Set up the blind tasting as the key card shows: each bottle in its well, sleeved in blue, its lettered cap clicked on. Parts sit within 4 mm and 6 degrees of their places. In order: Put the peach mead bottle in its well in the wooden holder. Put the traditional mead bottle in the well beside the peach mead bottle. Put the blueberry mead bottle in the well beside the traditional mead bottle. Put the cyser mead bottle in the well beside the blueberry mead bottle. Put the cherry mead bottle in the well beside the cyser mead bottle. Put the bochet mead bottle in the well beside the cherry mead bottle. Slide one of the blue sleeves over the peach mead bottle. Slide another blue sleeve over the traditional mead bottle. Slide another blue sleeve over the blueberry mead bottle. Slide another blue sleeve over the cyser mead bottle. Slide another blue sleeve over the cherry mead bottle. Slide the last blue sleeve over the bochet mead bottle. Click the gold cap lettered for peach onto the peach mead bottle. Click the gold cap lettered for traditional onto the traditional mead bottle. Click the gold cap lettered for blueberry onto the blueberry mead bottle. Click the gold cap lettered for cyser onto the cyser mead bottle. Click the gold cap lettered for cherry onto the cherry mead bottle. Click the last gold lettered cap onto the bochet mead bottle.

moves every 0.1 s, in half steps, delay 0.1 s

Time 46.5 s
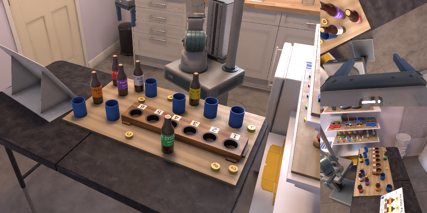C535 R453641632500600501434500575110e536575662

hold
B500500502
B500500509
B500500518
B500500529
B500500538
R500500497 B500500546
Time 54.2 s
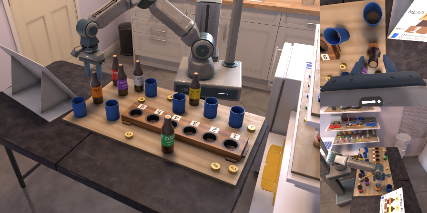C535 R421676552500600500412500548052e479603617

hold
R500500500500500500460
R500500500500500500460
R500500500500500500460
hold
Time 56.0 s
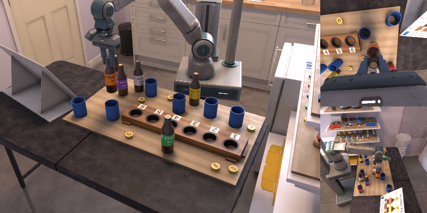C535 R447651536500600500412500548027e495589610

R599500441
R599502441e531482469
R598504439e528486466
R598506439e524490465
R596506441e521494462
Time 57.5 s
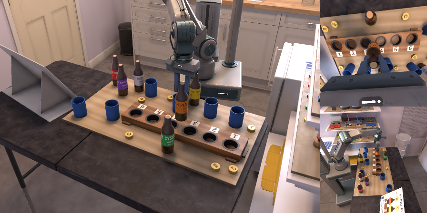C535 R522657490500600500412500548027e511589575

R598506439e527528428
R598508442e520540424
R598508442
R596510441
R591510444e535548425
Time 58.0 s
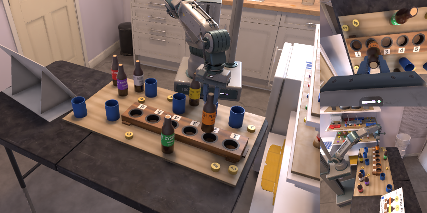C535 R547659475500600500412500548027e519598556

R582512452e531550432
R558516465e516550445
R538518479e499550459
R516512490e490534476
R504502499
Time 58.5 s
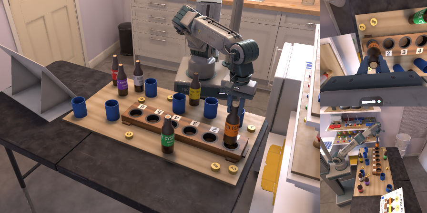C535 R563663465500600500413500548027e522610543

hold
hold
R501504501
R501510504
R503514506501500501500
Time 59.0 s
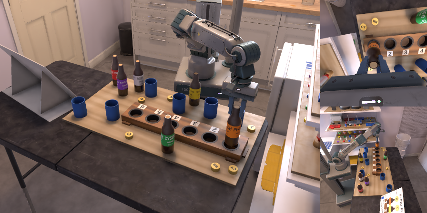C535 R564664465500600500413500548027e522610543

R501514504
R501518501
R499520501
R499524501
R499528501
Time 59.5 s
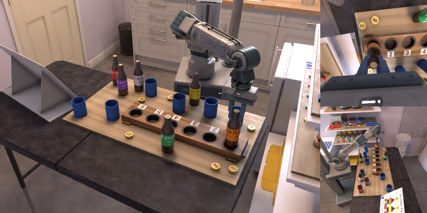C535 R564669466499600500413499548027e521612543

R499526501
R499518501
R499508501
hold
R500502500
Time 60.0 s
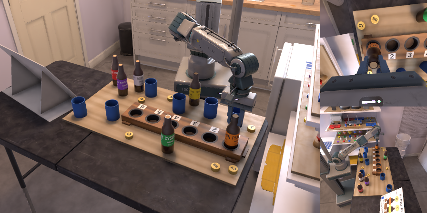C535 R564674466499600500413500548027e520613542

hold
R500504500500500500525
hold
R500500500
hold
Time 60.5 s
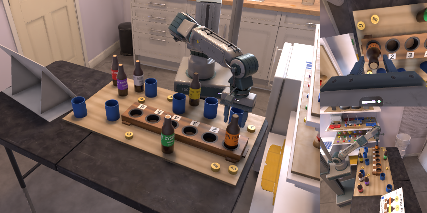C535 R564675466499600500413499548052e519613542

R501492501
R499476501
R497456506
R493438518
R487430535
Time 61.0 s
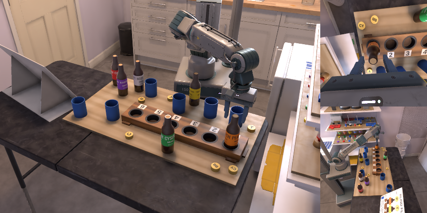C535 R563667467499600500413500549052e520610544

R479444564
R470468586
R466490602
R464500606
R464504606
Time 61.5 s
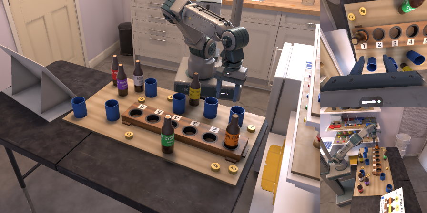C535 R556659489499600499412500548052e510596564

R464506606501500499500
R464506606
R463506607e467474600
R463506607e467482600
R464506606e467490603
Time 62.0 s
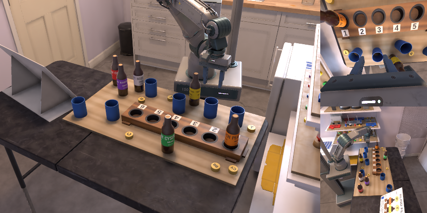C535 R547660515499600499412500548052e502588590

R464506606e467498603
R466506605e462510600
R466506599e460518593
R472504588e462524583
R477502568
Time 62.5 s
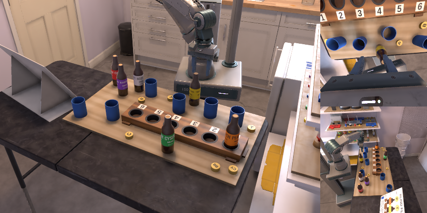C535 R538662541499600499412500548052e493590615

R484502547501500499500
R491502523
hold
R500500500
hold
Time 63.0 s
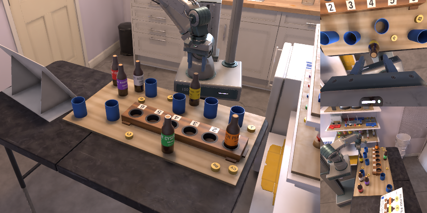C535 R536662547500600500412500548052e490593622

R500502500
R500522500
R497544500e496502490
R497554500e494504486
R497552500e496504484
R500540500500500500500e500502489
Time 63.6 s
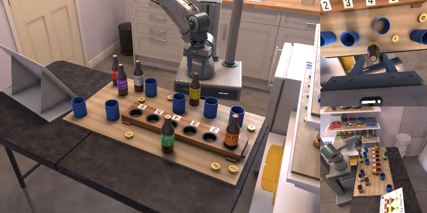C535 R536671547500600500412500548052e489593619

R501528501e500500492
R500514500
hold
hold
R500500500500500500460
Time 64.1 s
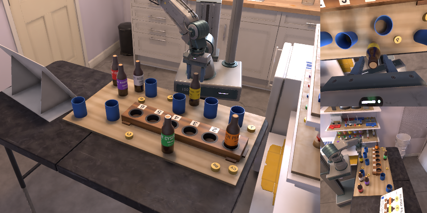C535 R536676547500600500412500548052e489593618

R500500500500500500460
R500500500500500500465
hold
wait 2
R500476500
R500450497
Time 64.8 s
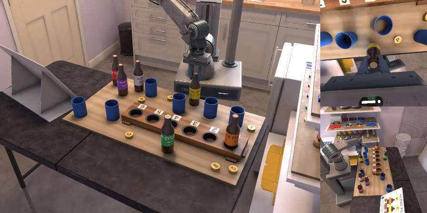C535 R536676547500600500412500548027e490593618

R503422486e506496506
R504408470e510492490
R509412441e521482462
R510428417e534474438
R513454397e541474417
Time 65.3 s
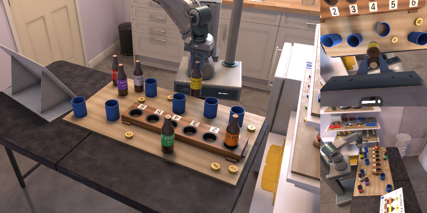C535 R537656539500600500412500548027e494589613

R513472388e540482407
R514488384e534494398
R514498384e527508394
R514508384e521522391
R514512384e517532390
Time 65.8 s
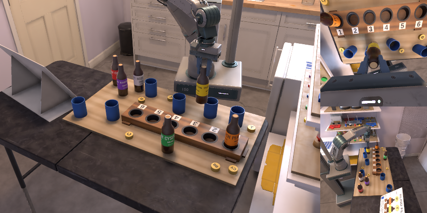C535 R541652510500600501412500548027e502589586

R514516384e519542388
R513522385e520548393
R513530394
R511536410
R507540442
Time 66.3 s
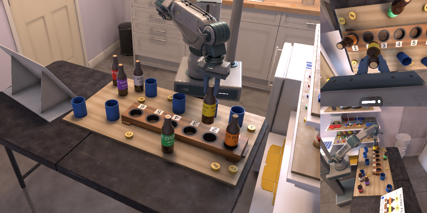C535 R544657482500600501413500548027e508601560

R503538472
R500524492
hold
hold
hold
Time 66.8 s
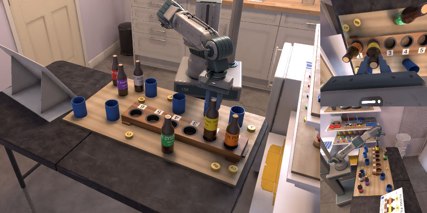C535 R545664476500600500413500548027e508604556

R500504503
R501510501
R501514501
R499516501
R499518501
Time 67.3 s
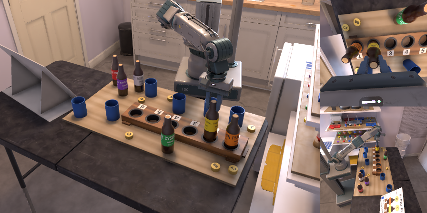C535 R545666476500600500412500548027e507605556

R499520501
R500524500
R499526501
R500524500
R499516501
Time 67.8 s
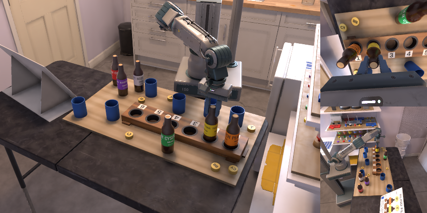C535 R545673476500600500413500548027e506607555

R501508501
hold
R500502500501500501500
hold
hold
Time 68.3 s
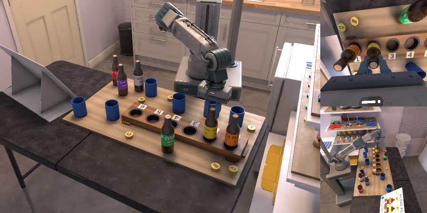C535 R545674476500600500413500548027e506607555

R499502501500500500525
hold
R500498500
R500492500
R500476500
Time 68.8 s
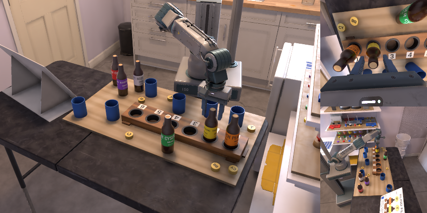C535 R545674476500600500413500549052e506607555

R497458503
R487436513
R473428527
R450444549
R432468565
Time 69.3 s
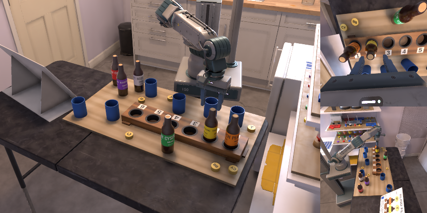C535 R541661480500600500413500548052e505601563

R422488575
R421498579
R421504579
R418504579500500500500e462488592
R419504578e463494590
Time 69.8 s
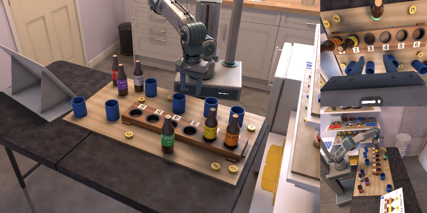C535 R521659499500600500413500548052e495595586

R421504579
R421504579
R421504579
R419504578e479506586
R419504578e479512583
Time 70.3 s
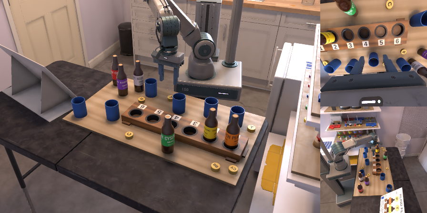C535 R501660519500600500412500548052e488594609

R419504578e483516582
R421504579e487516581
R421504579
R419504578
R419504578
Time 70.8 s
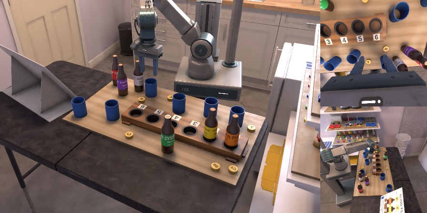C535 R480661540500600500412500548052e485598630

R419504578500500500500e494526568
R419504578e494530565
R421504576e497528559
R428502572e500522551
R435502565
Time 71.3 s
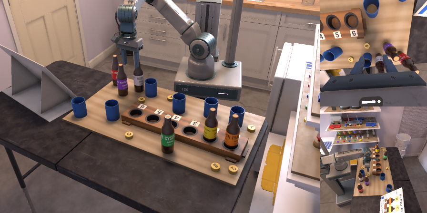C535 R460662559500600499413500548052e484605646

R448504549
R465502532
R483500517
hold
hold
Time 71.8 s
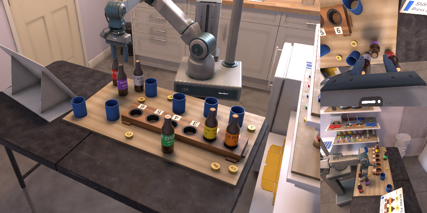C535 R450662569500600500413500548052e485607650

hold
R499516499
R499532499
R499544499
R500546500e486520506
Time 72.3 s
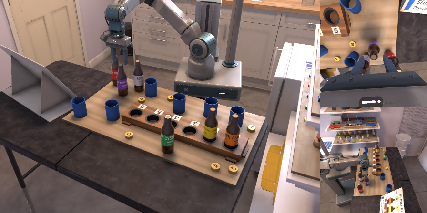C535 R449668569500600500413500549052e484609650

R500542500
R500534500
R500524500
R501518501
R500510500
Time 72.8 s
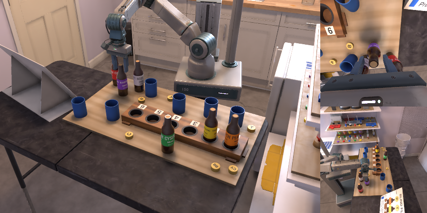C535 R449676569500600500413500549052e481612651

hold
hold
R500498500500500500460
R500498500500500500460
R500500500500500500462
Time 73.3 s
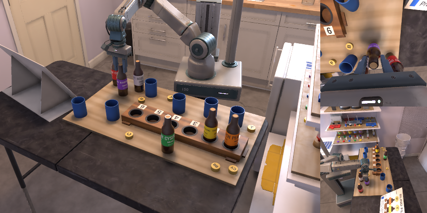C535 R449676569500600500413500549027e481612651

hold
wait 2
R503480497
R508458492
R524442473
R544440453e507472465
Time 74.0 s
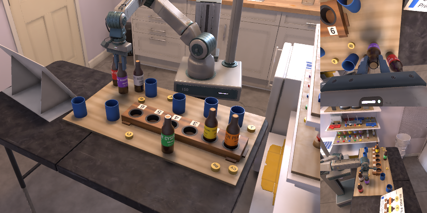C535 R451670567500600500413500549027e483609649

R561454434
R571470424
R575486420
R577490418e497478432
R577494418
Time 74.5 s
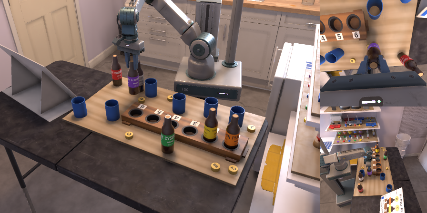C535 R469663548500600500413500549027e483602635

R577494418
R577494418
R578494420e506486421
R575494420e506492418
R575494420
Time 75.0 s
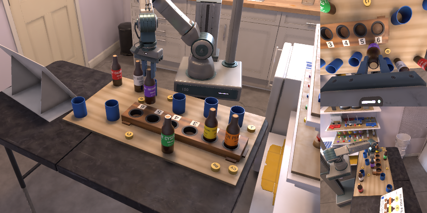C535 R488662527500600500413500548027e485597615

R577494418
R577494418
R577494418
R575494420
R575494420e521512408
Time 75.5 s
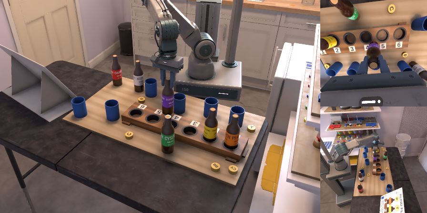C535 R508661506500600500413500548027e490596592

R576496421
R569500425
R562504435
R545510452500500500500
R527516470
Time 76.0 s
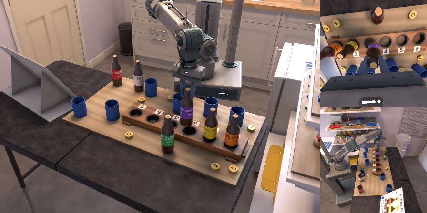C535 R525662488500600500412500548027e497600572

R510510487
R503502497
hold
hold
R499504501
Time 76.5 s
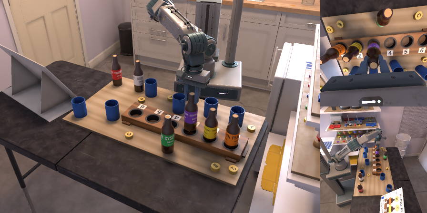C535 R526664486500600500413500548027e497601570

R499510501
R500514500
R500516500
R500518500
R499520501
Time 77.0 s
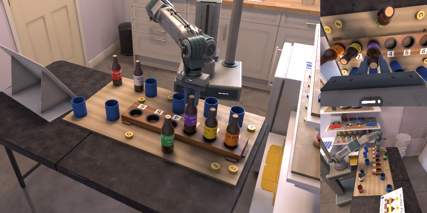C535 R526668486500600500413500548027e496603569

R500524500
R500526500
R500524500
R499518501
hold
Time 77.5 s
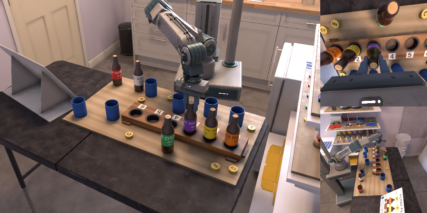C535 R526674486500600500413500548027e495604568

R500504500
R500504500500500500500
hold
hold
R500504500500500500524
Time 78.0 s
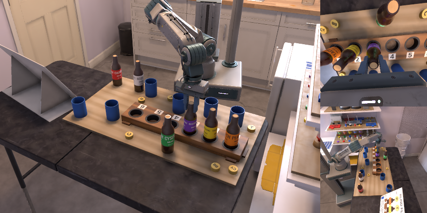C535 R526674486500600500413500548027e495604568

R500502500
R500500500
R500492500
R500476500
R497458497
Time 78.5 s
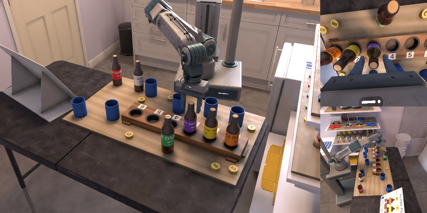C535 R526673486500600500413500548051e495604569

R486446489
R470448476
R448466456
R428486442
R422498436
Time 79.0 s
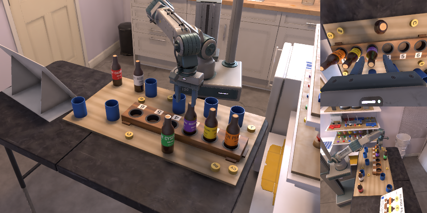C535 R516662478500600500413500549051e496606565

R428500442
R446500455
R460500469
R480500483
hold
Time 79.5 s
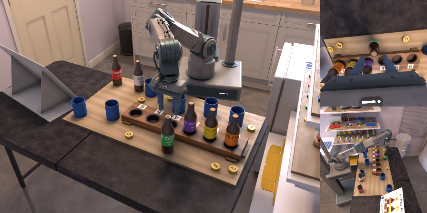C535 R503663468500600500413500549051e497614556

hold
hold
R499520499
R499542499
R499556501
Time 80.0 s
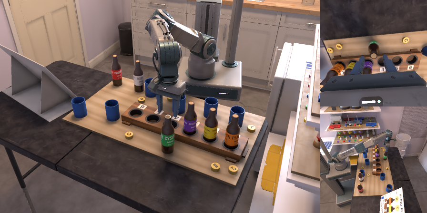C535 R503666468500600500413500549051e496615556

R499554501
R499542501
R500528500
R503514500
hold
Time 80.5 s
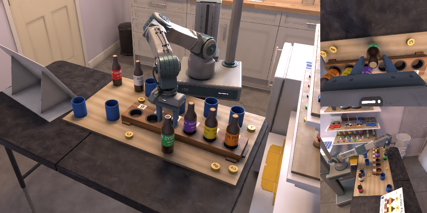C535 R503676468500600500413500549051e494618556

R500500500
R500500500500500500460
R500500500500500500460
R500500500500500500469
hold
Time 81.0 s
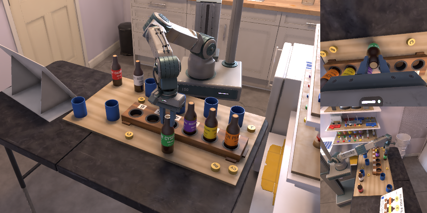C535 R503676468500600500413500549027e494618556

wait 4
R500478503
R501458507
R504436527
R507432552
R510444581
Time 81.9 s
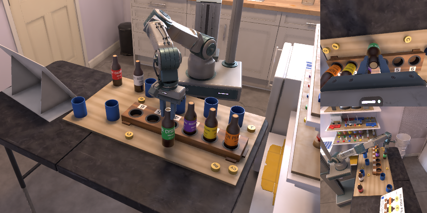C535 R504666473500600500413500549027e494612561

R514462596
R514482596
R513494586
R510506564
R506514540
